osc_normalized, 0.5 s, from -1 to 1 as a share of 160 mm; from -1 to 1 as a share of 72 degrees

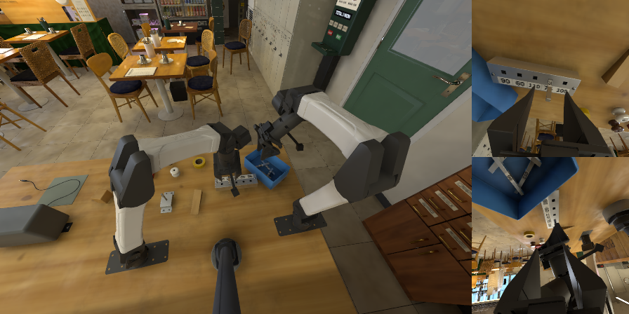R 285 -187 182, 0 67 -74, -100 1 0, 45. L 263 -51 75, 23 -3 -97, 8 100 -1, 55. Camera -85 -15 641, 63 -12 -77, -19 -98 0

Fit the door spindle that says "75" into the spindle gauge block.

[0.000, 0.000, 0.000, 0.000, 0.000, 0.000, -0.19, -0.041, 0.068, 0.225, 0.018, 0.011, 0.000, -0.45]
